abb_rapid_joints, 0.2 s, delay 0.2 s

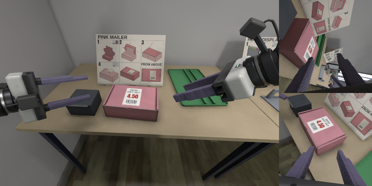R joints 108 72 -86 132 -84 58 17, 437 -144 195, 48 52 -71, 74 -67 0, 60. L joints 107 92 -112 128 -35 18 43, 464 189 193, 59 -77 -22, 31 -4 95, 60. Torso joints 231. Base. Head 0 40. Camera 155 0 429, 77 0 -64, 0 -100 0
T_ROB_R: MoveAbsJ [108.0,71.7,-86.4,131.8,-83.7,57.9,17.0], vmax, fine, tool0;
T_ROB_R: g_MoveTo 59.6;
T_ROB_L: MoveAbsJ [107.5,92.1,-112.2,128.5,-35.3,18.5,42.5], vmax, fine, tool0;
T_ROB_L: g_MoveTo 59.6;
Set_torso [230.7];
Set_base [0.0,0.0,0.0];
Set_head [-0.1,40.1];

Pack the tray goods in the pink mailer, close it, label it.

Stop;
